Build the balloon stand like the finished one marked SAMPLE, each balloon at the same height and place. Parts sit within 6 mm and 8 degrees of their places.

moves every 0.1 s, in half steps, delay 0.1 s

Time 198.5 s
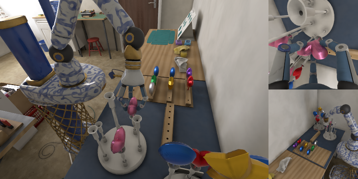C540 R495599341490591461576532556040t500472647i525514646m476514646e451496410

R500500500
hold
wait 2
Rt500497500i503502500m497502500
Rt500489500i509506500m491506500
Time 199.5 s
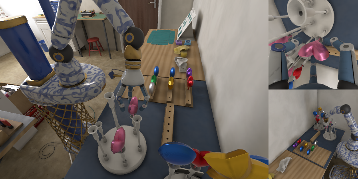C540 R495599341490591461576532556068t500458647i536521646m464521647e451496410

hold
hold
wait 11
R502498500504498501500t500506499i496497500m504497500
R504496499511496504500
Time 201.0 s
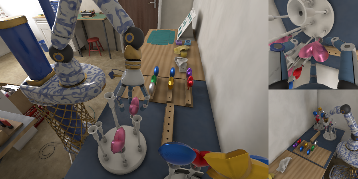C540 R495599341490591461576532556071t500456647i537522646m462522647e451496410

R504496497513496506500t500505500m504497500
R504498497511496506500t500504500i496498500m504498500
R502498498507496503500t500504500i496498500m504498500
Rt500505500i496498500m504498500
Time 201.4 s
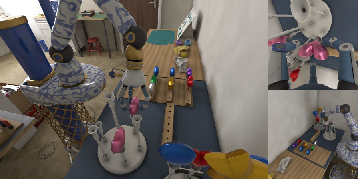C540 R496599341488594467574531560062t500462646i534519646m466519647e452497407

Rt500505500i496498500m504498500
Rt500504500i496498500m504498500
Rt500504500i496498500m504498500
Rt500504500i496498500m504498500
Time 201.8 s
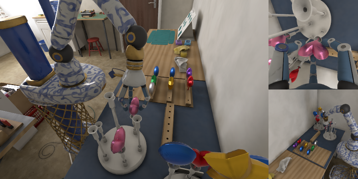C540 R496599341488594469573530561050t500468646i529517646m471517647e451497406

Rt500504500i496498500m504497500
Rt500504500i496498500m504497500
Rt500504500i496498500m504497500
Rt500501500i499499500m502499499
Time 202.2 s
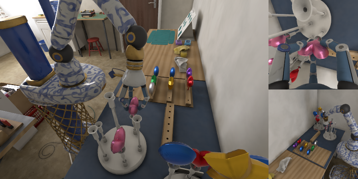C540 R496599341488594469573530561041t500472646i525515646m475514647e451497406

Rt500503498i495497498m507497497
Rt500507497i491495496m511494495
hold
hold
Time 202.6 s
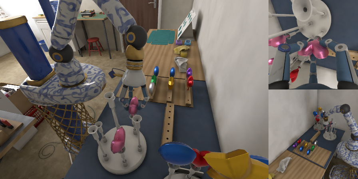C540 R496599341488594469573530561038t500474646i524513646m476514646e451497406

Ri492498498
R498500500500500498500t500502499i494499499m507497498
R496500501501500492500t500501500i496501500m505498499
R494500499500500488500t500499500i498501499m503498499
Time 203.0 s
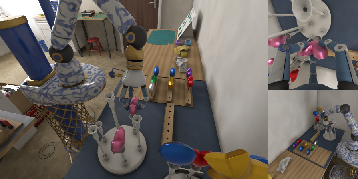C540 R496599341488594469573530561035t500476645i523512646m476513646e451497406

R492498499500500488500i499502499m503499499
R494498499498500490500t500499500m502499499
Ri500502500
Rt500499501
